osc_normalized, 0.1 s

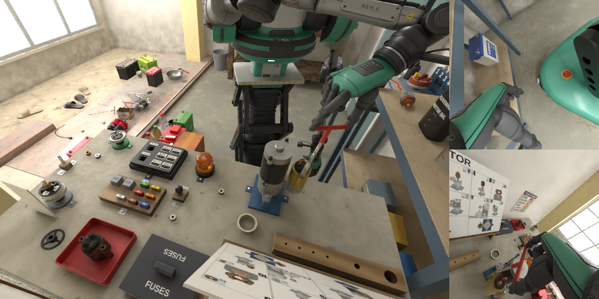R 526 0 1180, 2 -17 -99, 21 -96 17, 55, tips 15 -1 125, 15 93 126, 6 45 63, -10 43 56, -22 42 51. L 52 312 489, -48 1 -88, -88 1 48, 96, tips 15 12 123, 21 -106 124, 4 -106 125, -13 -107 122, -28 -104 102. Base. Camera 863 -255 1447, -71 6 -70, 7 100 1

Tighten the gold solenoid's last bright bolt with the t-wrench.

[0.004, 0.000, 0.004, 0.004, 0.002, -0.048, 0.18, 0.000, 0.000, 0.000, 0.000, 0.000, 0.000, 0.000, 0.000, 0.000, 0.000, 0.000, 0.000, 0.000, 0.000, 0.000, 0.000, 0.000, 0.000, 0.000, 0.000, 0.000, -1.00, 0.000, 0.000, 0.000, 0.000, 0.000, 0.000, 0.000, 0.000, 0.000, 0.000, 0.000, 0.000, 0.000, 0.000, 0.000, 0.000, 0.000, 0.000]
